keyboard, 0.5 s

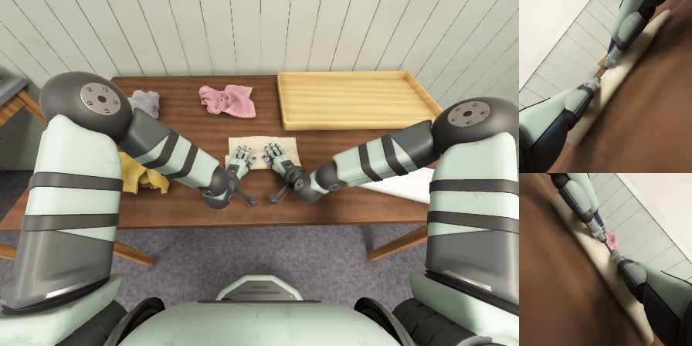R 57 542 387, -14 92 37, -32 -40 86, 25, tips 46 87 62, 23 121 82, 3 128 86, -14 121 82. L -57 543 375, 8 92 38, -19 39 -90, 24, tips 47 -87 62, 22 -120 81, 3 -128 86, -15 -122 82. Base. Head 0 55. Camera 523, 0 82 57, 100 0 0

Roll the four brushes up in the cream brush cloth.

R> a1 f3 w13 L> a1 f3 w13 i1 x1
